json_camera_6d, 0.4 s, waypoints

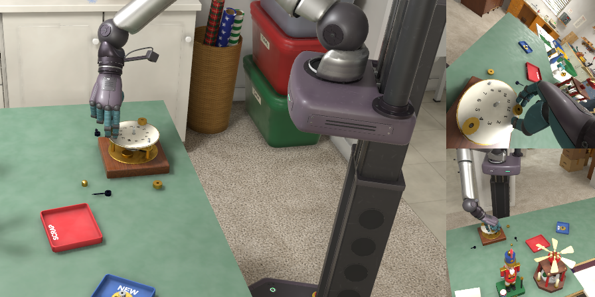R -278 -50 1663, -11 84 54, 4 54 -84, 31, tips 15 23 125, 23 70 125, 6 68 125, -10 41 61, -22 40 55. Base. Camera 977, 11 -84 -54
{"arm": {"position": [-0.278, -0.050, 1.663], "rotation": [0.993, 0.072, 0.090, 0.037, 0.543, -0.839], "gripper": 0.031, "thumb": [0.015, 0.023, 0.125], "index": [0.023, 0.070, 0.125], "middle": [0.006, 0.068, 0.125], "ring": [-0.010, 0.041, 0.061], "little": [-0.022, 0.040, 0.055]}, "base": [0.000, 0.000, 0.000]}

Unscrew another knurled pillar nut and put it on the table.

{"arm": {"position": [-0.277, -0.050, 1.661], "rotation": [0.966, 0.216, -0.144, -0.236, 0.505, -0.830], "gripper": 0.029, "thumb": [0.015, 0.025, 0.125], "index": [0.023, 0.070, 0.125], "middle": [0.006, 0.068, 0.125], "ring": [-0.010, 0.039, 0.064], "little": [-0.021, 0.039, 0.059]}, "base": [0.000, 0.000, 0.000]}
